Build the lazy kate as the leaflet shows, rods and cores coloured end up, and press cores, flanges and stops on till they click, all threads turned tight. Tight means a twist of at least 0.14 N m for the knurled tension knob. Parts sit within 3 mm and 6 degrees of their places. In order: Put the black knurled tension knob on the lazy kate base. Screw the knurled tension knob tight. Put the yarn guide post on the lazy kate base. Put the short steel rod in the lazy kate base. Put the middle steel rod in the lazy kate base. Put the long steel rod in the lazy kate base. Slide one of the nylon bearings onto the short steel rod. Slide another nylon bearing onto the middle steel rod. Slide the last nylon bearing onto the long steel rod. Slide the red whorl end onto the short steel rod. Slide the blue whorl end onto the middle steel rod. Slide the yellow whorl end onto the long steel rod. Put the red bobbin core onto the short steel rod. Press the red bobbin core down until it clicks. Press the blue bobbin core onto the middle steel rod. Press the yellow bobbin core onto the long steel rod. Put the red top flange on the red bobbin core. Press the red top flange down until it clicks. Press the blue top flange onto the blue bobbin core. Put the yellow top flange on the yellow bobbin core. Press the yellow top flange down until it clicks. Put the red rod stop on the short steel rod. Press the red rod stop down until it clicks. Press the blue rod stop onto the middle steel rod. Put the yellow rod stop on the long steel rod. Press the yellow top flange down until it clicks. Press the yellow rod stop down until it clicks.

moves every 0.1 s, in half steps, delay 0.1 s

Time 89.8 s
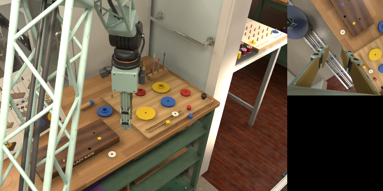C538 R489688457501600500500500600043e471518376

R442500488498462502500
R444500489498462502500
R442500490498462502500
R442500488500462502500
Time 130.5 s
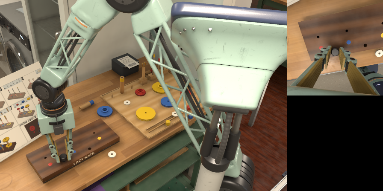C538 R430733452500600500598500520028e496554427

R500498498500586500500
R500498498500586500500
R500498498500586500500
R500498498500586500500
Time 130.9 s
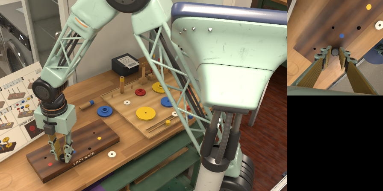C538 R430733452500600500591500459028e496554427

R500498498500586500500
R500498498498586500500
R500498500498586500500
R500498500500586500500
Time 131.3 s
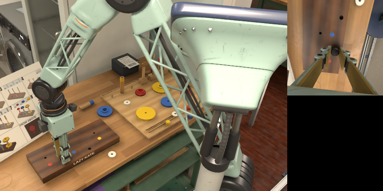C538 R430733452500600500551500414028e496554427

R500498498500586500500
R498498498500586500500
R498498500500568500500
R500498500500534500500
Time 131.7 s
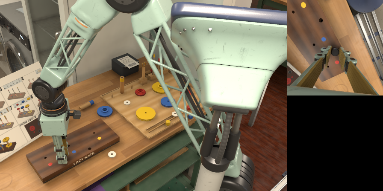C538 R430733452501600500492500400028e496554427

hold
hold
hold
hold
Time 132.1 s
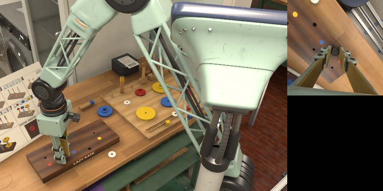C538 R430733452500600500484500401028e496554427

R500496500
hold
hold
R500494500500500500511
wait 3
R500496500
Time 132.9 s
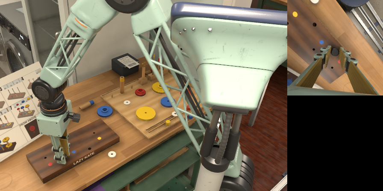C538 R430733452500600500484500401039e496554427

hold
R500502500500482500500
R500500500500450500500
R500500500500424500500
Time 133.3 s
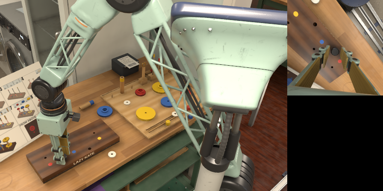C538 R430733452500600500493500400039e496554427

R500500500498414500500
R500500500498412500500
R500500500500412500500
R500500500500414500500
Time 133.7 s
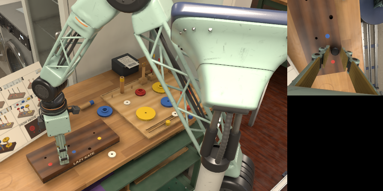C538 R430733452500600500551500414039e496554427

R500500500500414500500
R500500500500414500500
R500500498500414500500
R500500500500414500500
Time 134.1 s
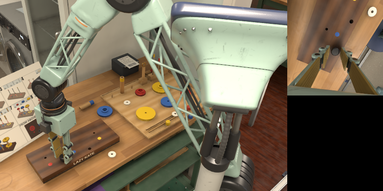C538 R430733452500600500592500460039e496554427

R500500500500414500500
R500500500500414500500
R500500500500414500500
R500500500500414500500
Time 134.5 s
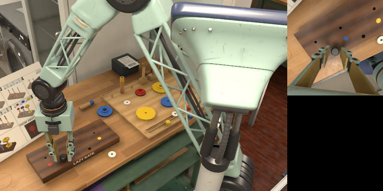C538 R430733452500600500598500521039e496554427

R500500500500414500500
R500500500500414500500
R500500500500414500500
R500500500500414500500
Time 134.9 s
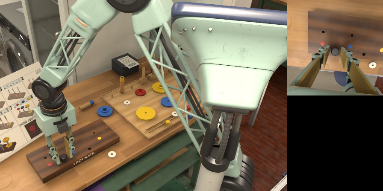C538 R430733452500600500567500574039e496554427

R500500500500414500500
R500500500500414500500
R500500500500414500500
R500500500500414500500
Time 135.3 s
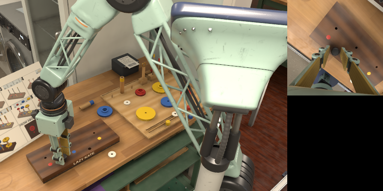C538 R430733452500600500512500599039e496554427

R500500500500414500500
R500500500500414500500
R500500500500414500500
R500500500500414500500
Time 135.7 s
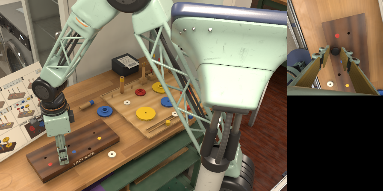C538 R430733452500600500451500587039e496554427

R500500500500414500500
R500500500500414500500
R500500500500414500500
R500500500500414500500
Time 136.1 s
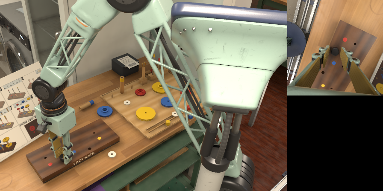C538 R430733452500600500410500543039e496554427

R500500500500414500500
R500500500500414500500
R500500500500414500500
R500500502500414500500
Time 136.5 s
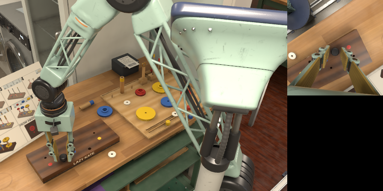C538 R430733452500600500402500482039e496554427

R500500500500414500500
R500498500500422500500
R500500500500452500500
hold
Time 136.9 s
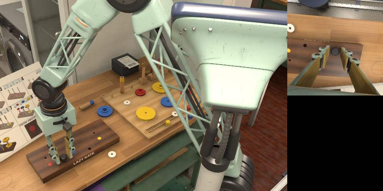C538 R430733452500600500427500432039e496554427

hold
hold
hold
hold
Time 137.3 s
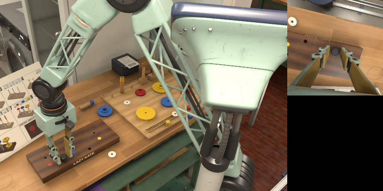C538 R430733452500600500429500430039e496554427

hold
R500502500
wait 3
R500500500500500500484
hold
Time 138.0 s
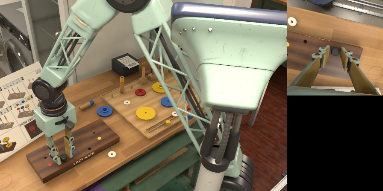C538 R430733452500600500429500430039e496554427

hold
hold
hold
hold
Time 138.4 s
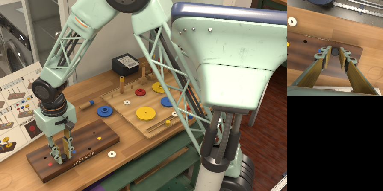C538 R430733452500600500429500430028e496554427

R500498500500508500500
R500498500500538500500
R500498500500568500500
R500498500500584500500
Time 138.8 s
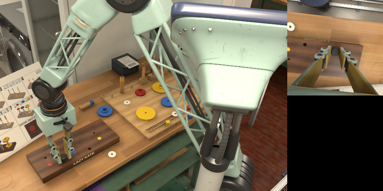C538 R430733452500600500413500450028e496554427

R500498500500586500500
R500498500500586500500
R500498500500586500500
R500498500500586500500
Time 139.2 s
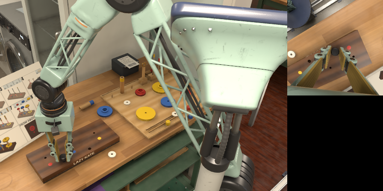C538 R430733452500600500400500509028e496554427

R500498500500586500500
R500498500500586500500
R500498500500586500500
R500498500500586500500
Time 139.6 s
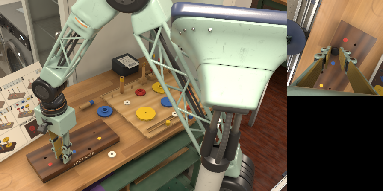C538 R430733452500600500424500566028e496554427

R500498500500586500500
R500498500500586500500
R500498500500586500500
R500498500500586500500
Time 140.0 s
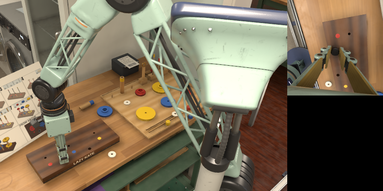C538 R430733452500600500476500597028e496554427

R500498500500586500500
R500498500500588500500
R500498500500586500500
R500498500500586500500
